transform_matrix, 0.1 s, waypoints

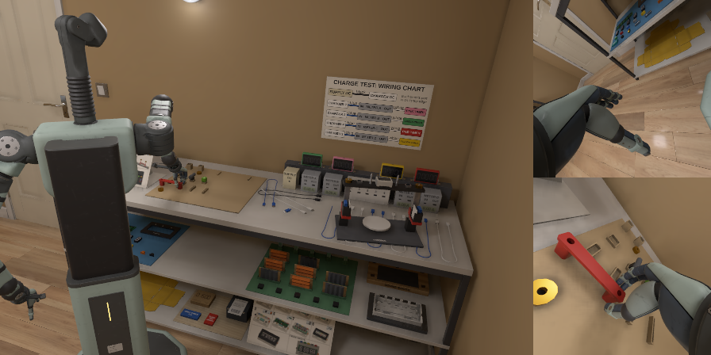R 557 -330 814, 1 0 -100, 78 -63 1, 34, tips 13 16 104, 19 63 105, 5 63 106, -8 34 55. L 167 304 527, 1 -2 -100, -100 0 -1, 81, tips 13 10 103, 18 -89 104, 3 -90 105, -11 -90 102. Base. Camera -1206 -130 1620, 86 -32 -40, -34 -94 3
right matrix: 0.626 0.780 0.012 0.557 0.780 -0.626 -0.001 -0.330 0.007 0.010 -1.000 0.814; gripper: 0.034; thumb: 0.013 0.016 0.104; index: 0.019 0.063 0.105; middle: 0.005 0.063 0.106; ring: -0.008 0.034 0.055
left matrix: -0.003 -1.000 0.011 0.167 -1.000 0.003 -0.018 0.304 0.018 -0.011 -1.000 0.527; gripper: 0.081; thumb: 0.013 0.010 0.103; index: 0.018 -0.089 0.104; middle: 0.003 -0.090 0.105; ring: -0.011 -0.090 0.102
base: 0.000 0.000 0.000

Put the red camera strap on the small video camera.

right matrix: 0.626 0.780 0.008 0.557 0.780 -0.626 0.006 -0.330 0.010 0.003 -1.000 0.814; gripper: 0.023; thumb: 0.013 0.022 0.104; index: 0.019 0.057 0.105; middle: 0.005 0.055 0.105; ring: -0.008 0.033 0.056
left matrix: -0.003 -1.000 0.011 0.167 -1.000 0.003 -0.018 0.303 0.018 -0.011 -1.000 0.528
base: 0.000 0.001 0.000
